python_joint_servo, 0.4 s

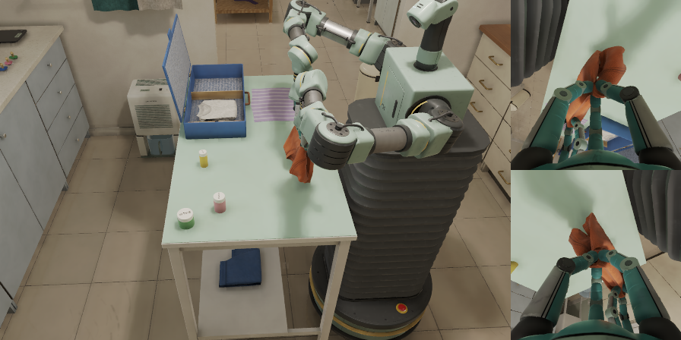R joints 107 32 -96 125 135 -92 -1, 364 -74 1041, -6 13 -99, -49 86 14, 6, tips 0 -5 148, 8 8 149, -14 10 145. L joints 104 28 -91 123 135 -97 4, 364 54 1040, -6 -12 -99, 49 86 -14, 7, tips 0 8 147, 6 -8 148, -13 -8 146. Torso joints 378. Base. Camera 573 1094 1855, -3 -75 -66, -100 4 -1
right.servo_j([1.871, 0.551, -1.667, 2.181, 2.348, -1.611, -0.016])
right.gripper.move(0.006)
right.move_thumb(0.000, -0.005, 0.148)
right.move_index(0.008, 0.008, 0.149)
right.move_middle(-0.014, 0.010, 0.145)
left.servo_j([1.809, 0.491, -1.591, 2.155, 2.352, -1.685, 0.078])
left.gripper.move(0.007)
left.move_thumb(0.000, 0.008, 0.147)
left.move_index(0.006, -0.008, 0.148)
left.move_middle(-0.013, -0.008, 0.146)
torso.move(0.378)
base.move(0.000, 0.000, 0.000)

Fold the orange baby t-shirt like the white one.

right.servo_j([1.871, 0.548, -1.671, 2.176, 2.360, -1.614, -0.018])
right.gripper.move(0.000)
right.move_thumb(0.000, 0.006, 0.142)
right.move_index(-0.004, -0.003, 0.140)
right.move_middle(-0.008, 0.005, 0.142)
left.servo_j([1.806, 0.490, -1.592, 2.155, 2.356, -1.685, 0.076])
left.gripper.move(0.000)
left.move_thumb(0.000, -0.001, 0.143)
left.move_index(-0.005, 0.003, 0.140)
left.move_middle(-0.005, -0.003, 0.142)
